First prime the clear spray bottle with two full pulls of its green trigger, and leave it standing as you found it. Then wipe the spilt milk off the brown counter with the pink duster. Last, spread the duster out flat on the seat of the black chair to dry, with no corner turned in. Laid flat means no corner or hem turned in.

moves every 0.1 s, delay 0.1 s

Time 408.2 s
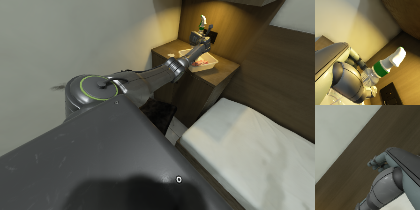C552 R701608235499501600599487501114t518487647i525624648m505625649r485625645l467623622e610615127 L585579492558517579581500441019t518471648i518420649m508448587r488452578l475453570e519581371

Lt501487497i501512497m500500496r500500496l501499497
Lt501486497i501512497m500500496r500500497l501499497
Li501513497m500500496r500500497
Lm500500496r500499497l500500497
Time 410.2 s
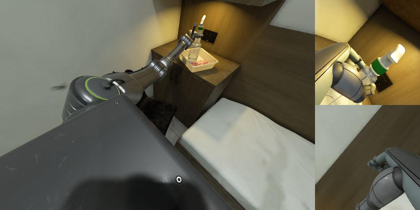C552 R701608235499501600599487501114t518487647i525624648m505625649r485625645l467623622e610615127 L585580492590518539540500408011t518465646i519426648m508446574r488449567l474450560e498588379

L496496501501512499500
L497497501501511499500t502488497i502513497
L497497501500510500500
L498497500500509500500t502489498
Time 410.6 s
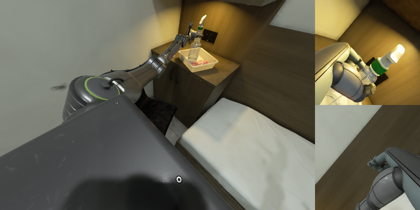C552 R701608235499501600599487501114t518487647i525624648m505625649r485625645l467623622e610615127 L585580492595517526526500403011t517464647i518426648m508446574r488449567l474450560e495584381

L498496499500509500500t502490498i502511497
L498496499501507500500
Lt502491498i501509498
Lt502492498
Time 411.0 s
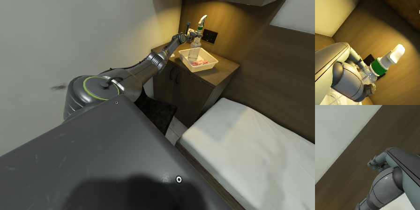C552 R701608235499501600599487501114t518487647i525624648m505625649r485625645l467623622e610615127 L585580492597517517517500402011t517465647i519426648m508446574r488449567l474450560e495579383

Lt502493499i501508498
Lt502494499i501508498
Lt502495499i501507498
Lt501496499i500504499
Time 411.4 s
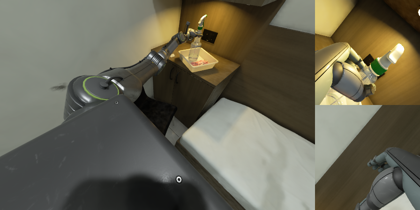C552 R701608235499501600599487501114t518487647i525624648m505625649r485625645l467623622e610615127 L585580492597517516516500401012t517465647i518425649m508446574r488449567l474450560e495578383

Lt500499500i500501500
Lt500500499i500499500
Lt500501500
Li500499500
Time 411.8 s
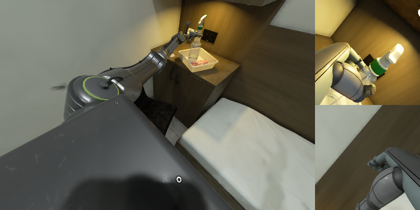C552 R701608234499501600599487501114t518487647i525624648m505625649r485625645l467623622e610615127 L585579492597517516516501401014t517466647i518424649m508446574r488449567l474450560e495578383

Lt500501500i500499500
Lt501504500i500496500
Lt501508500i500491500m500500502r500500503l500501502
Lt501510500i500489500m500503509r500501505l501503506
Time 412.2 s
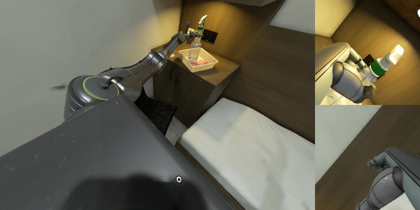C552 R702610234499501600599487501114t518487647i525624648m505625649r485625645l467623622e611616127 L587581492597517516516501401019t517470647i518421649m508446574r488449567l474450560e497580383

Lt500509500i500491500m500502509r500504506l500502504
Lt500505500m500501509r500502506l501502506
Lm500499506r500499504l501501505
Li500499500r500499504l501501505
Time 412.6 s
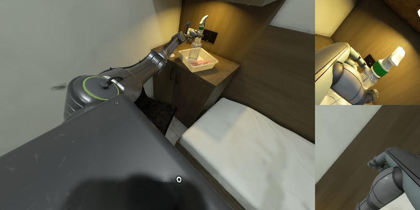C552 R702610234499501600599487501114t518487647i525624648m505625649r485625645l467623622e611616127 L586581492597517516516501401032t517479647i518410649m508449585r488452575l474453567e497580383

hold
hold
Lm500500501r500501501
hold
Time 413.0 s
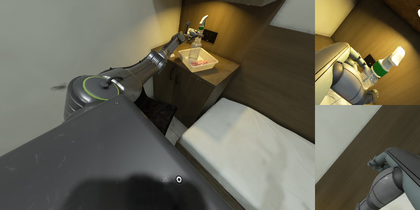C552 R702610234499501600599487501114t518487647i525624648m505625649r485625645l467623622e611616127 L586581492597517516516501401034t517480647i518410649m508448588r488451578l475454571e497580383

hold
hold
hold
L499498497
